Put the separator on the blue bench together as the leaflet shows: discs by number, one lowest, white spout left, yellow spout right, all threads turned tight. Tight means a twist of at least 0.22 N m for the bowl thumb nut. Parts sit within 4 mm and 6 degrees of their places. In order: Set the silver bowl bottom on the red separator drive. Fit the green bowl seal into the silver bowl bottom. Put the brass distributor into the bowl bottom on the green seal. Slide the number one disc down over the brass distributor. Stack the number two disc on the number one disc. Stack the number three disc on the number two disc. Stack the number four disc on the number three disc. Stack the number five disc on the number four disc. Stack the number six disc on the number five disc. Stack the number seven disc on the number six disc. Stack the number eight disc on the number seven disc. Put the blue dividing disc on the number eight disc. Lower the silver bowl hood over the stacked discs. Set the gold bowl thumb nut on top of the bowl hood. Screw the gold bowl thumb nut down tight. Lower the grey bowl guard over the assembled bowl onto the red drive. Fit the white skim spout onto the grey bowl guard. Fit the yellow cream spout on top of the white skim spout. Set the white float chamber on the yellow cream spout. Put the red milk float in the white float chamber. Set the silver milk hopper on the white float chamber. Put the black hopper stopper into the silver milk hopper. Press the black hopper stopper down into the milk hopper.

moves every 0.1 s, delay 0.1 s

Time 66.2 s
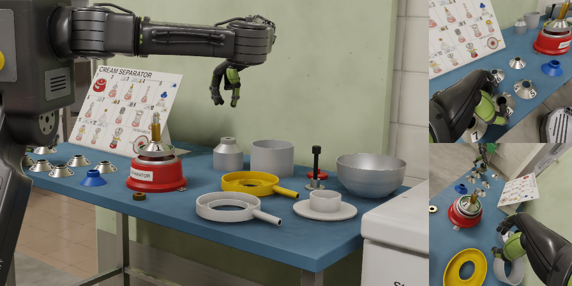C512 R511568695500600500431500572038t515520624i524574625m506573625r490540566l479539559e519523605 L373617735528589464419501441027t516483607i516424607m506456574r490460566l479461559e293548687

L500503499
hold
hold
hold
L500506499
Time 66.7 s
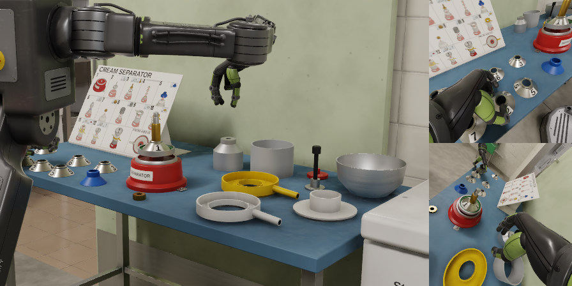C512 R511568695500600500431500572038t515520624i524574625m506573625r490540566l479539559e519523605 L373619735528589464419501441027t516483607i516424607m506456574r490460566l479461559e294550687

L500512499500501501500
L500514499
L499511500500500500500
L499507499
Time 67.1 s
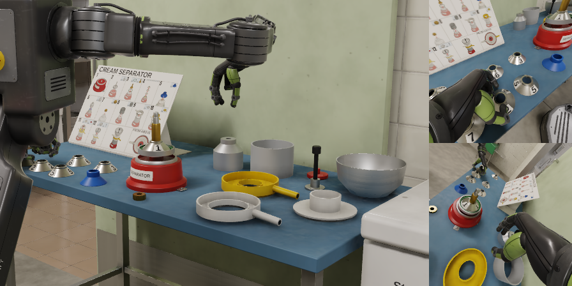C512 R511568695500600500431500572038t515520624i524574625m506573625r490540566l479539559e519523605 L374623735526589463419500442027t516483607i516424607m506456574r490460566l479461559e296552687

Le502499502
hold
Lt501495500i501505500
hold
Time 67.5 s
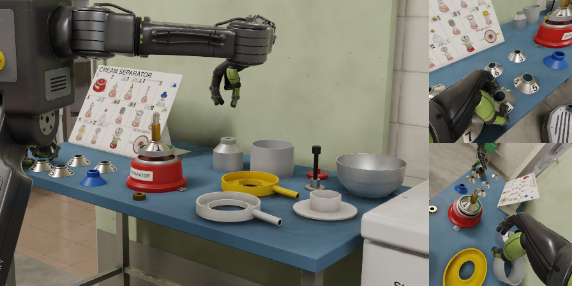C512 R511568695500600500431500572038t515520624i524574625m506573625r490540566l479539559e519523605 L373625735527589463419500442027t516483607i516424607m506456574r490460566l479461559e296553687

Li500505500
Lt500498500i500505500
Li500505500
Lt500501500i500500501
